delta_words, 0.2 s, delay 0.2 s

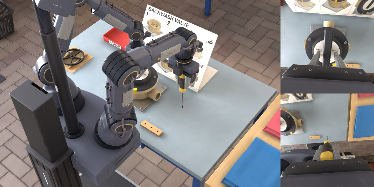R 105 1195 1168, 0 100 0, 77 0 -64, 29. L -78 1384 1463, 0 100 0, 76 0 -65, 46. Base. Camera 1540, -4 73 68, 100 5 0

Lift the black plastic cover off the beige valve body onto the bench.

R up 1 tipaway 0 close 29 L right 0 tipaway 0 close 46 B500500500
